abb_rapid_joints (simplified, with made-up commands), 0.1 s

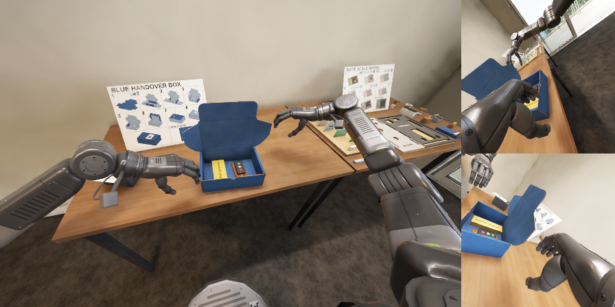R joints 66 52 -36 54 117 -77 -69, 600 -379 950, 23 39 -89, 46 76 46, 62, tips 15 9 125, 21 85 125, 4 85 125, -12 86 122, -28 88 109. L joints 66 46 -58 116 93 -58 -20, 414 45 933, 4 -25 -97, -16 95 -26, 62, tips 15 -8 124, 21 -86 126, 4 -86 125, -13 -87 122, -27 -85 110. Torso joints 239. Base. Head -14 39. Camera 121 -21 1331, 70 -18 -69, -23 -97 2
T_ROB_R: MoveAbsJ [65.6,52.2,-36.3,54.4,117.3,-76.8,-69.4], v10, fine, tool0;
T_ROB_R: g_MoveTo 61.7;
T_ROB_R: Set_thumb [15.2,8.6,124.6];
T_ROB_R: Set_index [21.0,85.3,125.3];
T_ROB_R: Set_middle [4.0,85.4,125.3];
T_ROB_R: Set_ring [-12.3,85.8,121.8];
T_ROB_R: Set_little [-27.7,88.0,109.3];
T_ROB_L: MoveAbsJ [66.3,45.7,-58.1,116.1,92.6,-57.9,-19.9], v10, fine, tool0;
T_ROB_L: g_MoveTo 62.3;
T_ROB_L: Set_thumb [14.8,-8.3,124.4];
T_ROB_L: Set_index [20.7,-85.6,125.8];
T_ROB_L: Set_middle [4.4,-85.6,125.5];
T_ROB_L: Set_ring [-12.9,-86.5,122.0];
T_ROB_L: Set_little [-26.7,-84.7,110.4];
Set_torso [239.1];
Set_base [0.0,0.0,0.0];
Set_head [-13.5,38.8];

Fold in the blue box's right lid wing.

T_ROB_R: g_MoveTo 62.2;
T_ROB_R: Set_thumb [14.9,8.3,124.6];
T_ROB_R: Set_index [20.9,85.5,125.3];
T_ROB_R: Set_middle [4.1,85.7,125.1];
T_ROB_R: Set_ring [-12.3,85.6,121.8];
T_ROB_R: Set_little [-27.0,88.1,109.2];
T_ROB_L: g_MoveTo 62.6;
T_ROB_L: Set_thumb [14.9,-8.0,124.4];
T_ROB_L: Set_index [20.7,-85.4,125.8];
T_ROB_L: Set_middle [4.4,-85.4,125.5];
T_ROB_L: Set_ring [-12.9,-86.4,122.0];
T_ROB_L: Set_little [-27.6,-88.3,109.2];
Set_head [-13.8,38.8];
